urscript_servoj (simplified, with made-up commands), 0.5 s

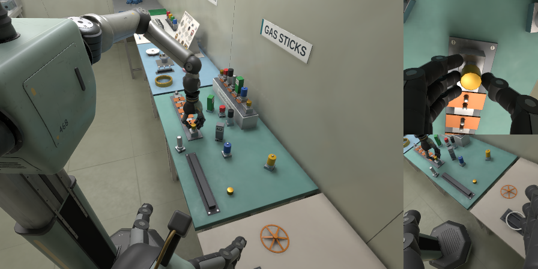R joints -15 79 43 125 -69 39 166, 422 -273 462, 25 77 -58, 91 -39 -13, 126, tips 0 -75 145, 23 74 147, 0 74 147, -23 74 147. L joints 70 80 -102 106 -60 -12 138, 375 460 70, 1 0 -100, -91 -41 0, 24, tips 0 22 145, 23 -18 147, 0 -20 148, -23 -18 147. Torso joints 896. Base. Camera 450 -425 798, -3 75 -67, 100 4 0
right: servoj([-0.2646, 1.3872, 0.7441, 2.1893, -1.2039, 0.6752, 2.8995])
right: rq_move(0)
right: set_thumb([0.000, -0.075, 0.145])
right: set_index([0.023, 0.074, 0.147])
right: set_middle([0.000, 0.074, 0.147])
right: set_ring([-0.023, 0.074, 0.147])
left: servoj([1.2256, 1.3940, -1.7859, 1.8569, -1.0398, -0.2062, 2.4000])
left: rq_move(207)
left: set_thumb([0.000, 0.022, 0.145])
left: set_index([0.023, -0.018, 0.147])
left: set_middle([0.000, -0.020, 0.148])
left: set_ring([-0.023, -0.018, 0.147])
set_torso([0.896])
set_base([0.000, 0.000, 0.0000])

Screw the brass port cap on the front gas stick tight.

right: servoj([-0.2650, 1.3886, 0.7424, 2.1882, -1.2020, 0.6751, 2.8994])
left: servoj([1.2267, 1.3913, -1.7851, 1.8528, -1.0444, -0.2023, 2.2685])
left: rq_move(242)
left: set_thumb([0.000, 0.003, 0.138])
left: set_index([0.023, -0.009, 0.143])
left: set_middle([0.000, -0.007, 0.143])
left: set_ring([-0.023, -0.009, 0.143])
set_base([0.000, 0.000, -0.0002])
